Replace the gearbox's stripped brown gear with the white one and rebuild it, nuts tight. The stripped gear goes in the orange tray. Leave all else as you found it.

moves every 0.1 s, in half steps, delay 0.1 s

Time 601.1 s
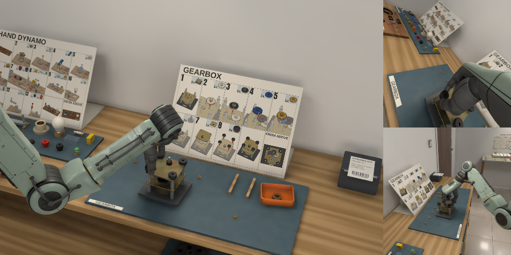C532 R482743581499600501484499599009t519536648i521577650m508552588r487549578e420719517

R498500499500574500500t503512497i502486496m500500496r500500497
R498500499500574500500m500500496r500500497
R498498499499574497500m500500496r500501497
R498498499499574497500m500500496r500501497
R498498499501572498500
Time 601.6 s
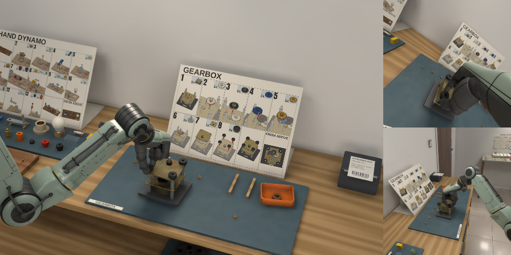C532 R482743581500600501552499586008t519537648i521576650m508552581r487549572e404724513

R498500499500570500500m500500497r500501497
R498498499498570499500
R497498501498572499500m500501498r500501498
R497498501499572497500
R499498502498572499500
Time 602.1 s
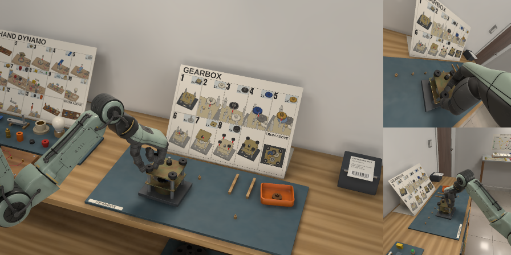C532 R482743580500600501594499534008t519537648i521577650m508553577r487551568e398725514

R499498502498572499500
R499498502498572499500t502509497i501490497m500501499
R499498502498572499500t501503499i501497499m500501500
R500498500497566501500t501500500i500501500m500499500
R500498500499540502500t501500500m500499501
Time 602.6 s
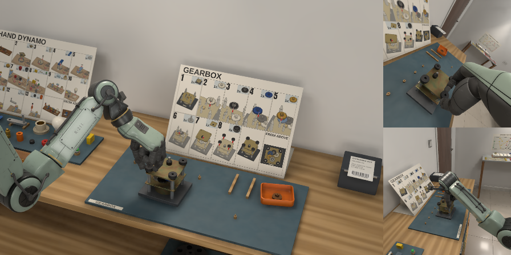C532 R482743581502600500594498466010t519536648i521577650m508554576r487551568e403722525

R502498501500514500500t500499500i499501500
Ri500501500
Rt500499500i500502500
R500500500500494500500i500501500
R499500502500470500500
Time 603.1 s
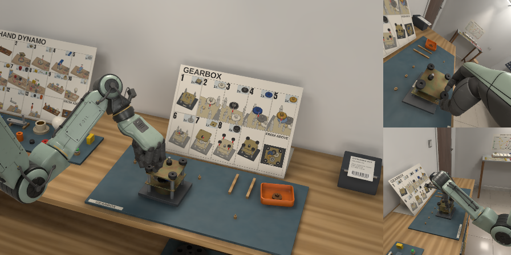C532 R482742581501600499586498449012t519534648i521579650m508553577r487551568e405721530

R498500499499442502500
R498500496500430500500t500499500m500500503r500499503
R499500497501426498500t501498500i500501500m500500507r500499506
R499500497502426501500m500499508r500499506
R500500500502428501500t500498500m500498505r500499507
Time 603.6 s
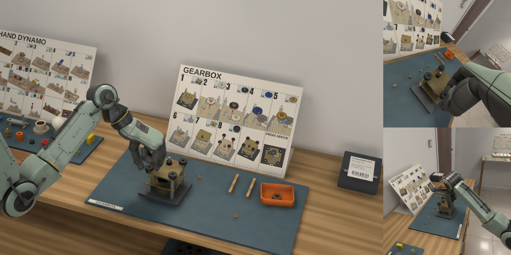C532 R481742581501600499600499498014t519533648i521580650m509553580r487550571e400724519

R502500501503430499500m499499504r500499505
R501500498503430499500r500499504
R499500497502430501500i499500500m500500503
R501500498502430501500m500501502
R503500499502430501500m500501502r500500501
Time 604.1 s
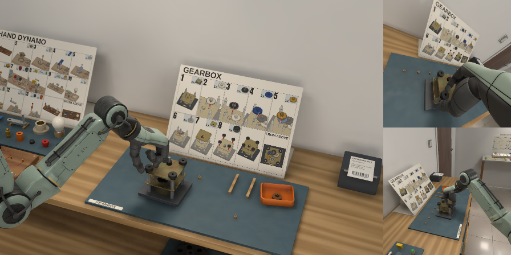C532 R481743580501600500579499561015t519532648i521581650m508551587r487548579e399725512

R503500499502430501500
R500500500502428501500m500501501
R500500500502428501500
R502500501500428500500t500503500i500496500
R502500501499428502500
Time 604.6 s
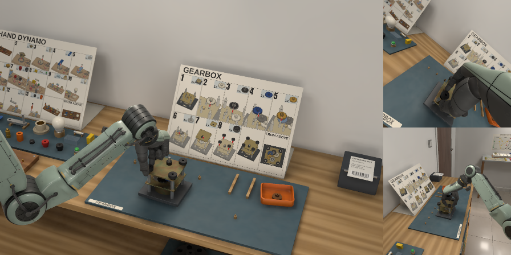C532 R482743580500600502522498598016t519532648i520581650m508552589r487548580e410723514

R502500501501428503500i500496500
R500500500501432503500t500503501i500501500
R501498498499478502500i500501500
R499498497499536502500t500499500i500498500
R497500498500566500500t500504498i501491498m500500499r500500499
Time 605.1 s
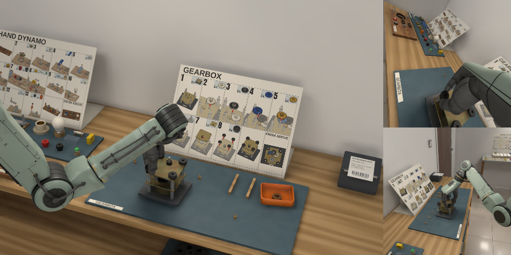C532 R482743581499600502469498595011t519536649i520579650m508553590r487548580e424717519

R496500500500574500500t501510497i502486497m500499496r500500496
R498500499498574499500t501514496i502483495
R501500498498574499500t502512497m500500496r500500496
R501500498501574498500t503512497m500500496r500500497
R499498497499572497500m500500496r500500497
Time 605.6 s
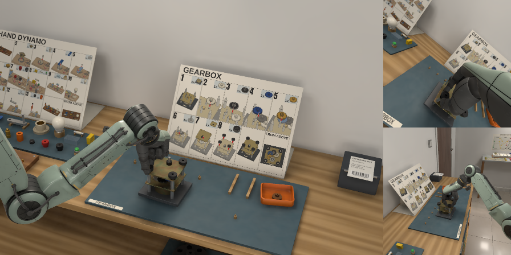C532 R482743581499600501534499594008t519537648i521576650m508552585r487548576e408723514

R498498499499572497500i502485496m500500496r500500497
R498500499499570497500t501512497m500500496r500501497
R499498497498570499500
R498500499500570500500m500500497r500501497
R498500499498570499500
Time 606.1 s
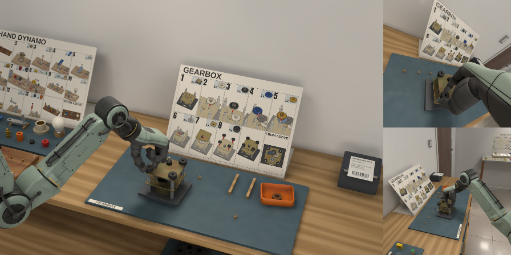C532 R482743581501600501586499551008t520537648i521577650m508552579r487549571e399725513

R498500499498570499500m500501498r500501498
R498500499498572499500
R498500499498572499500i502485496m500501499r500502499
R500500500497572501500t500506498i501493498r500501500
R500498500499572502500t499500500i500501500m500499501r500499501
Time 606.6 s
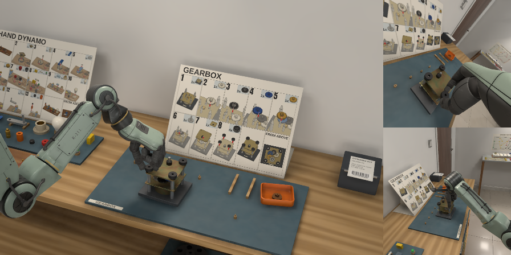C532 R482743581502600500599498485008t520537648i521576650m508553576r487551568e401724521

R498498499500534500500t500499500m500499501
R498500499500472500500i500501500r500499500
R499500497499436502500t501499500
R499498497500428500500t500499500i500501500
R500498500501426498500t500497500i499503500
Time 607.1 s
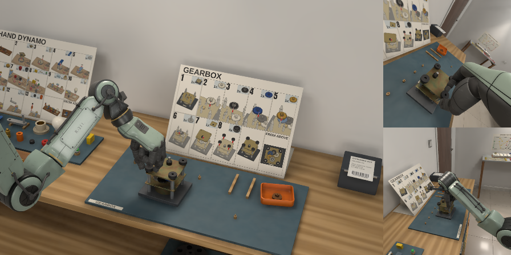C532 R481743580501600499598499478011t520535648i521579650m508553577r487550568e402723523

R502500501503426499500t500498500
R502500501502426501500m500500501r500500501
R500500500502428501500t500499500m500500506r500499506
R501498498503430499500m500500507r500499507
R501498498503430499500t500498500m500498505r500499507
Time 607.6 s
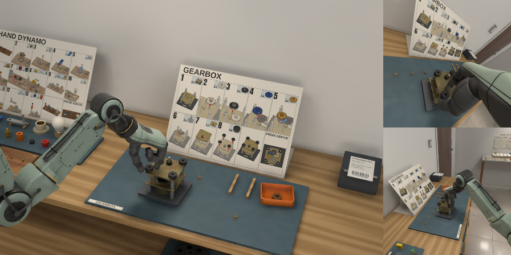C532 R481743580500600500589500545015t520533648i520582651m508552579r487550570e398725513

R502498501503430499500i500499499m499500506r500499505
R502500501502430501500m499501505r500500504
R503500499502428501500i500499500
R503498499502428501500m500501502
R502498501502428501500t500502500i500498500
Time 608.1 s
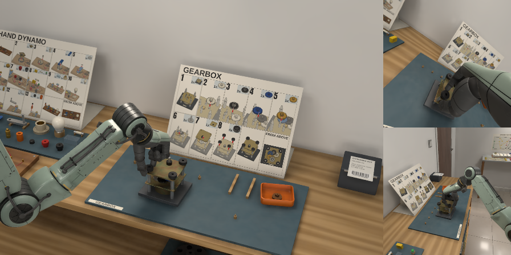C532 R482743580501600501541499591016t519531648i520582650m508552588r487549579e406724513

R502498501502428501500t500504501i501495500m500500501
R502498501501428503500i501494500
R502500501499428502500t500504500i500498500
R503500499500456500500t500502499i500496499
R501498498500514500500t501506498i501492498m500500498r500500498
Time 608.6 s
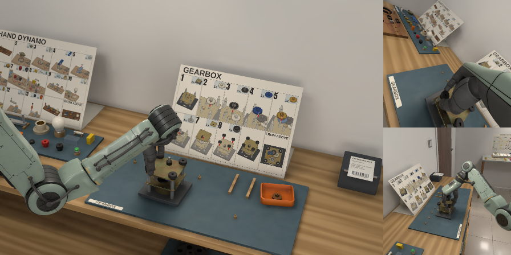C532 R482743581499600501472499596011t520535649i521578651m508552589r487549579e423718519

R498498499500558500500t501511497i502486496m500500496r500500496
R497498498500572500500t501512496i502485495
R497498498500574500500t501513496i502484495m500500496r500500497
R498498499500572500500t502513497m500500496r500500497
R498498499500574500500m500500496r500500497
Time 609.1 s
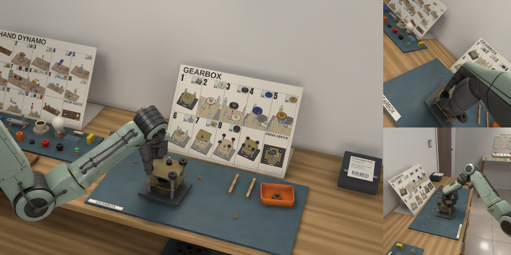C532 R482743581499600501515499599008t518538648i521577650m508553585r487549575e413722515

R498498499499574497500t503513497m500500496r500500497
R498498499499572497500m500500496r500501497
R498498499501572498500
R498498499501570498500m500501497r500501497
R498498499498570499500
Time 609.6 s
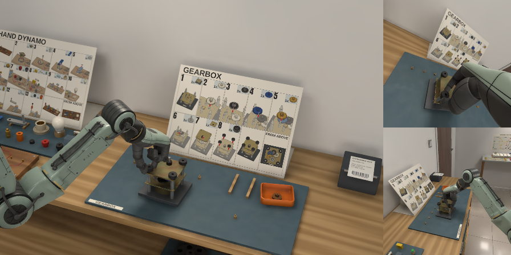C532 R482743580500600501575499566008t519538648i521577650m508553579r487550571e400725512

R497498501498570499500
R499498502498572499500m500501499r499502499
R499498502498572499500
R499498502498572499500
R500498500498572499500t501509498i502490498
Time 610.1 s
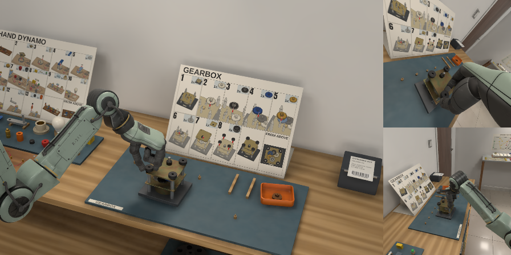C532 R482743581501600500600499504009t520538648i521577650m508554576r486552568e399725518

R500498500498572499500t500502500i500498500r500499500
R499498502498562499500t500500499i500501500
R500498500500534500500t500500499
R500498500500510500500t501500500i500501500
Rt501499500
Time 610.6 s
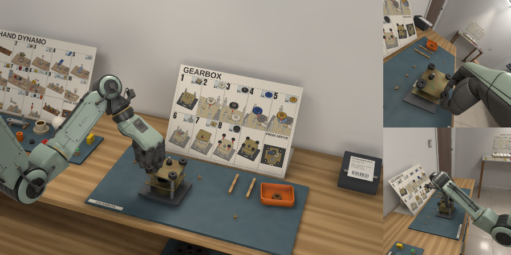C532 R481743581501600499586498450012t519536648i521578650m508555576r486551568e405721529

Rt500498500i499503499
Rt500498500
R502500501499490502500t500498500i500501500m500500502r500499502
R500500500499462502500t500498500m500498507r501499506
R499500497500438500500m500498509r501497508
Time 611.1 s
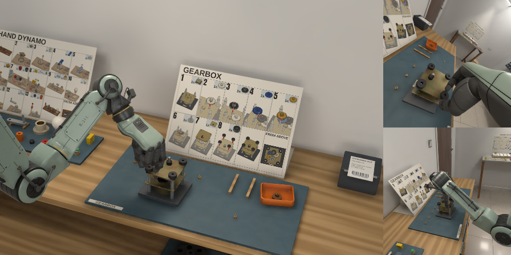C532 R482743581501600499588498452015t520533648i520581649m508554576r486551568e405721529

R498500496503428499500m500500504r500498508
R499500497503426499500m500500503r500499505
R501500498500428500500m500500503r500500503
R500500500500428500500
R500500500502428501500m500500503r500500501
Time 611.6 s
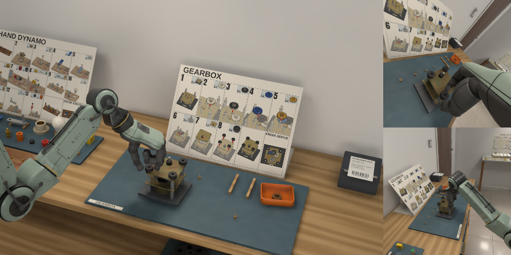C532 R482743580501600499599499515015t520532648i521581650m508552585r487548578e399725517

R501500498503430499500m500500503
R501500498503432499500
R499500497502432501500
R501500498502430501500
R502502501502428501500
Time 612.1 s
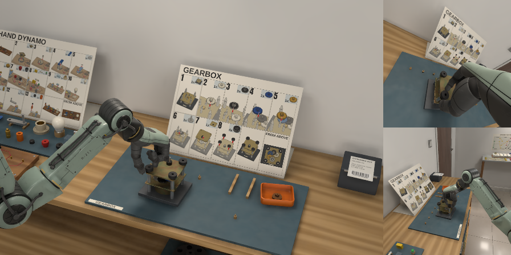C532 R482743580501600500568499573015t520532648i521581650m508552589r487548579e401725512

R502500501502428501500
R501498498501428503500t500501500i500498500
R501500498501428503500t500504500i500495500
R502500501499428502500
R502500501499428502500t500503501i499500500
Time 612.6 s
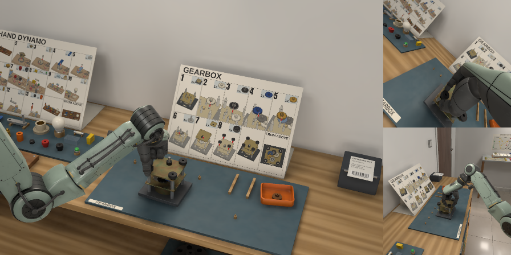C532 R482743580500600502505498600013t520533648i521579650m508552589r487548579e415721515

R500500500501438503500t500499500i501497499
R500500500502490501500t500504499i501492498m500500499r500500499
R498498499500546500500t501510497i502486497m500500496r500500496
R498498496498570499500t501513496i502485496
R498498496498572499500m500500496r500500496
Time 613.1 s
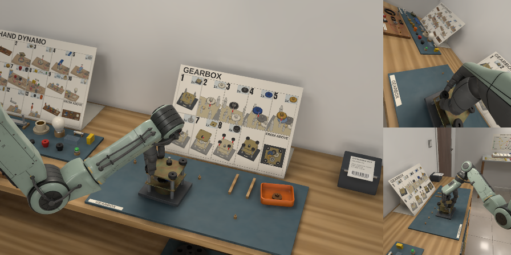C532 R482743581499600502482498598009t519536648i521577650m508552587r487548578e421719518

R498500499500574500500t502513497i502484495m500500496r500500497
R498500499500574500500m500500496r500500497
R497498498500574500500m500500496r500501497
R497498498499574497500m500500496r500501497
R498498499499572497500
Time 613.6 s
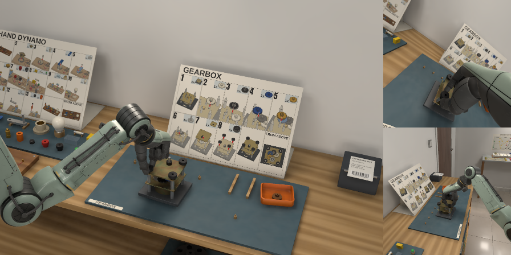C532 R482743581499600501549499587008t519537648i521576650m508553581r487548572e405724513

R498498499498570499500m500500497r500501497
R498498499498570499500
R498498499499570497500m500501498r500501498
R498498499501572498500
R497498501500572500500t502513496r500502499
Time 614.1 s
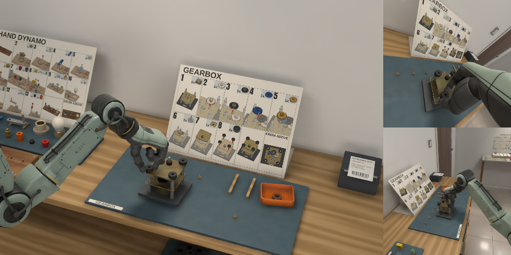C532 R482743581501600501593499537008t519537648i521576650m508553577r487550568e398725514

R497498501498572499500
R499498502498572499500t502511497i502487496
R499498502497572501500t501505499i501494499r500499500
R499498502497568501500t499500500i500501500
R499498502498522499500
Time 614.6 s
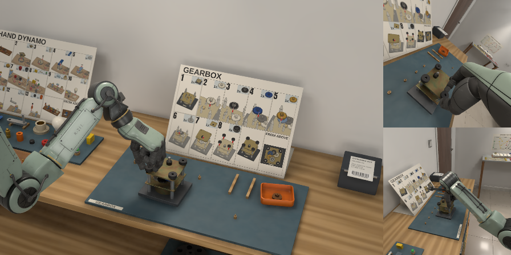C532 R482743581501600500595499469009t520536648i521576650m508554576r487552567e402723525

R500498500500464500500t500499500i500501500
R500500496499434502500
R500498496500426500500t501498500i500502500
R500500500502426501500t500497500i499503500
R500500500502426501500
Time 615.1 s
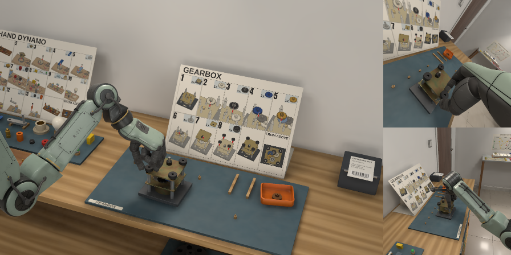C532 R482743580501600499600499495012t519535649i521579650m508554576r487551567e400724520

R500500500503428499500i500501500m500499505r500498505
R501500498503430499500t500499500m500498508r500497507
R501500498503430499500m500498509r500498509
R501500498503430499500m499500507r500500507
R502500501502430501500m499502504
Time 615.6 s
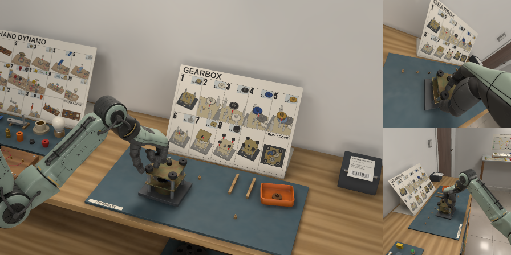C532 R482743580501600500581499559015t519532649i520581650m508551584r487548574e399725512

R502500501502428501500m500500503r500500502
R503498499502428501500m500500502r500500501
R501498498500428500500i500499500m500500502r500500501
R500498500500426500500t500503500i500495500
R502500501502428501500t500505500i500494500
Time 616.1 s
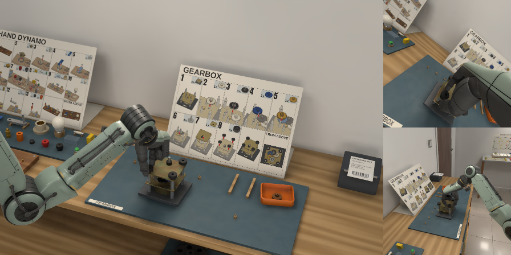C532 R482743580501600501525499597016t519532649i521581650m508552589r487548579e410723514

R503500499501428503500
R503500499499428502500t500501500
R500498500499466502500t500504499i501492498m500500498r500500499
R498498499499526502500t501509497i502486496m500500496r500500496
R497498498500564500500t502513496i503483495
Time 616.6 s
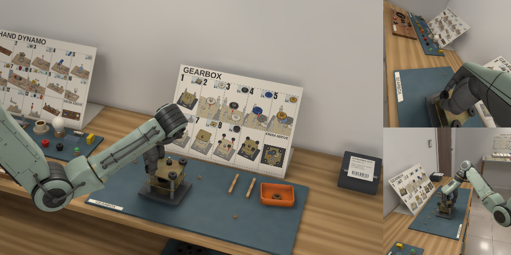C532 R482743581499600501467499595010t519536648i520578651m508552589r487548579e424717519

R498498496500574500500m500500496r500500496
R498498496500574500500t503513497i503483495m500500496r500500497
R498498499501574498500m500500496r500500497
R497498498501574498500i502483495m500500496r500501497
R497498498499574497500m500500496r500501497
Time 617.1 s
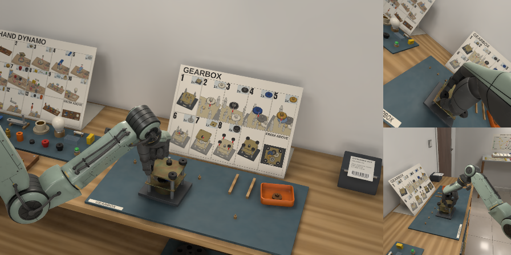C532 R482743581500600501531499595008t518537648i521576650m508553582r487549573e409723514

R496498500498572499500
R497498501500572500500m500500497r500501497
R498498499501572498500
R497498501499570497500t504512497i502485496m500501498r500501498
R497498501499570497500
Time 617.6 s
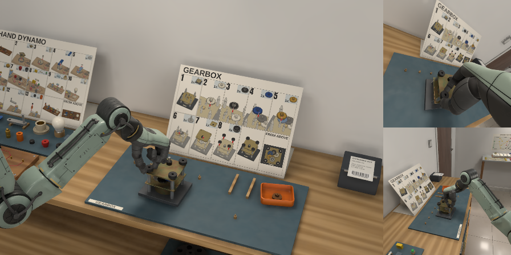C532 R482743580500600501584499554008t519537648i521576650m508553577r487550569e399725512

R497498501498572499500i502486496m500501499r500501499
R499498502500574500500t503511497i502487496
R499498502500574500500t502509497
R499498502498574499500t501506499i501493499
R498498503498574499500t500501500i500499500
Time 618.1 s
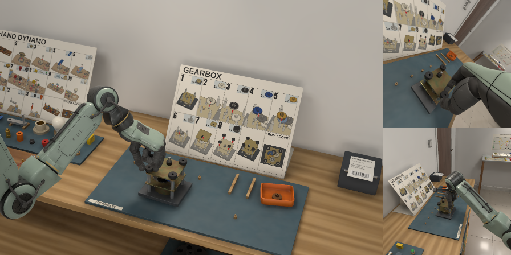C532 R482743580500600500599500489009t520537648i521576650m508554576r487551567e401724521

R499496502498560499500t500501500i500501500
R501498503498530499500t501500500i500501500
R502498501t501499500
Ri500501500
Rt500496499i499504499
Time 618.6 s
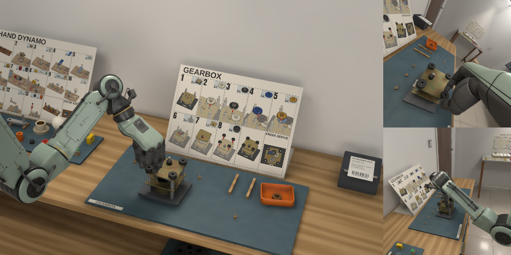C532 R482743581501600499586499450012t519535649i520579651m508554576r487551567e405721530

hold
Rt500497500m500499502r500499502
R500500500500498500500t500499501i500501500m500499506r500498506
R498500499500474500500i500499500m500500507r500499506
R498500499501444498500m500499505r500499507
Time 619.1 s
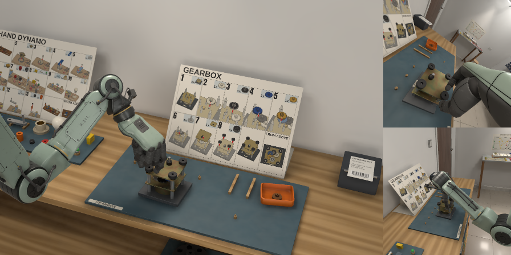C532 R482743581501600499587499450017t519531648i520582650m508553578r487550570e405721530

R498500499501430498500m500498505r500499506
R499500497500428500500m500498505r500499505
R499500497502428501500
R500500500503428499500m500501502
R500500500503428499500m500501502r500500501
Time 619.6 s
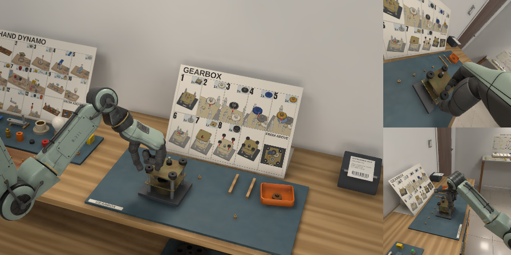C532 R481743580501600499599499510016t519531649i520582650m508551587r487549579e399725517

R499500497502430501500
R501500498502432501500m499501502
R501500498503432499500
R502500501501430498500m500501501
R502502501500428500500
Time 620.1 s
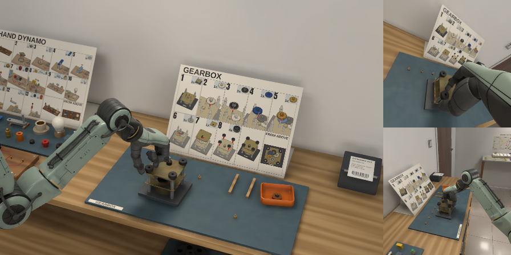C532 R482743580501600501571498570016t519531649i520582650m508552589r487549580e400725512

R501500498501428503500
R501500498501428503500t500501500
R502500501499428502500t500505500i500496500
R502500501499428502500t500505500i500495500
R500500500501428503500t500505500i501495500
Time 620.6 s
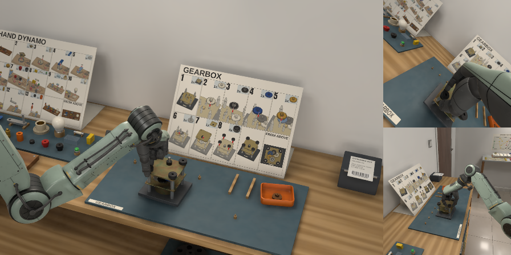C532 R482743581501600501510499600015t519533649i520581650m508552590r487549580e413722515

R500500500501430503500t500501499i500498499
R501498498500472500500t501506498i501493498m500500498r500500498
R500498500500532500500t501512497i502488497m500499496r500500496
R498498499499566502500t501514496i502486496
R497498498500572500500t501514496i502486496m500500496r500500496
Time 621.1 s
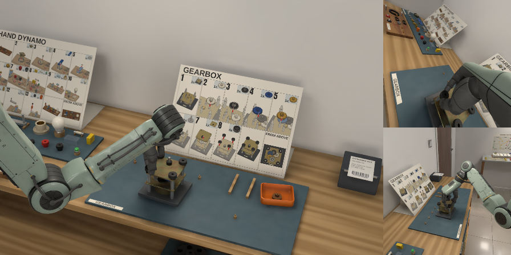C532 R482743581500600502478498598008t520537648i521577650m508552588r487549578e421719518

R498500499500572500500t503514496m500500496r500500497
R498500499500574500500m500500496r500500497
R498498499499574497500m500500496r500501497
R498498499499572497500
R497500501500572500500m500500496r500501497
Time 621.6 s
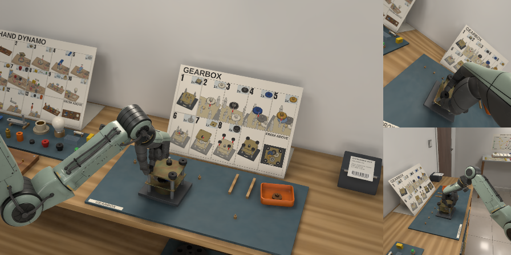C532 R482743580500600501546499589007t519538648i521577650m508552581r487549572e405724513

R497498501500572500500
R498498499499570497500m500501497r500501497
R498500499499570497500
R499498502498570499500
R499498502498570499500
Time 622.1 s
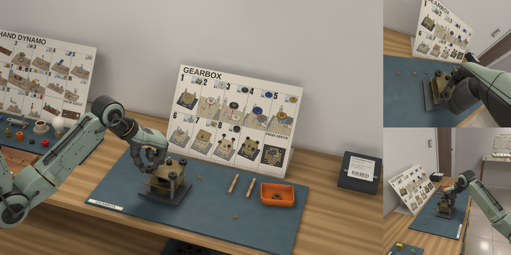C532 R482743580501600501592498540008t519538648i521577650m508553577r487551568e397726513

R499498502500572500500
R499498502500572500500
R499498502497572501500t502507498i501493498
R500498500497572501500t500501500i500501500
R500498500500538500500t500499500
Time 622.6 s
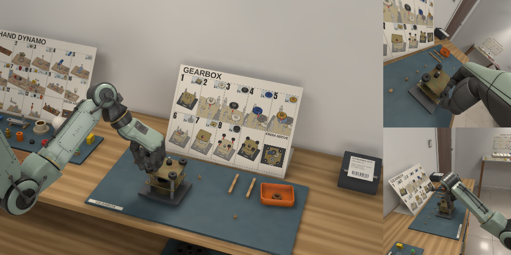C532 R481743581502600500596498472008t519537648i521577650m508553577r487551568e402723524

R500498500500480500500i500501500
R501500498499440502500t501499500
R500500496500428500500t500499500i500501500
R499500497500426500500t500498500i500502500
R500500500500426500500
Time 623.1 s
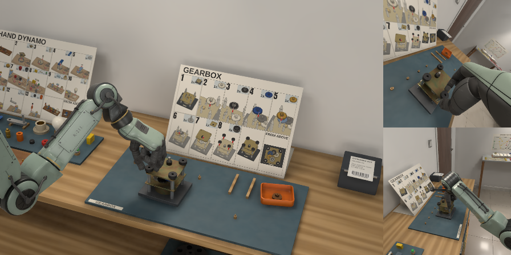C532 R482743580502600499599498490012t519535648i521579650m508553577r487551568e400724520

R502500501503428499500m500500501r500500501
R500500500503430499500t500498500m500499507r500498506
R501500498502430501500i499500500m500498509r500497508
R501500498502430501500m500499508r500498507
R500500500503430499500m500500503r500500505
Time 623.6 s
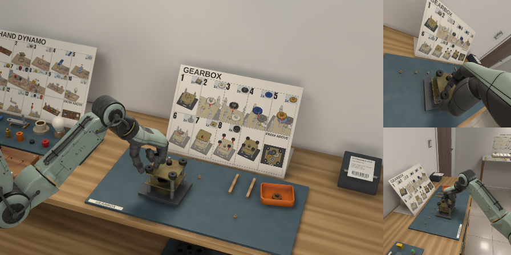C532 R482743580501600500583499555015t519532648i521581650m508552583r487549573e398726512

R500500500502428501500m500500503r500501504
R502500501500428500500t500499500
R503500499500428500500m499501502
R503500499501428503500t500502500i500498500m499501502
R503498499501428503500t500504500i500495500
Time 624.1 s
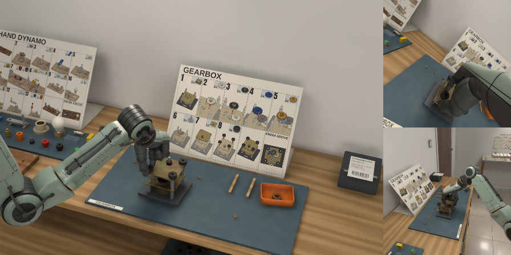C532 R482743580501600501529499596015t519531648i520581650m508551588r487549579e408723514

R502498501502428501500m500501501
R500500500499428502500t500504500i500499500
R500500500499452502500t501501500i501497499
R500498500499508502500t501505499i501491498m500500498r500500498
R498498499500554500500t501511497i502486496m500500496r500500496
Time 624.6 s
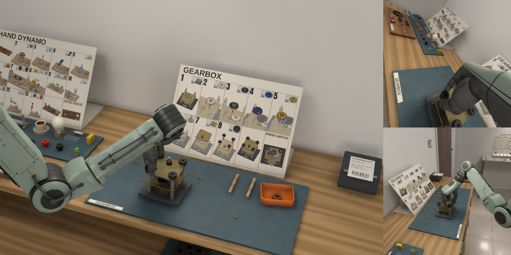C532 R482743581500600502467498594010t519536648i521579650m508553589r487549580e424717519

R497498498500572500500t501513496i502486496
R497498498500574500500t501513496i502485496m500500496r500500497
R498500499500574500500m500500496r500500497
R498498499501574498500t503512497m500500496r500500497
R498498499499574497500m500500496r500500497
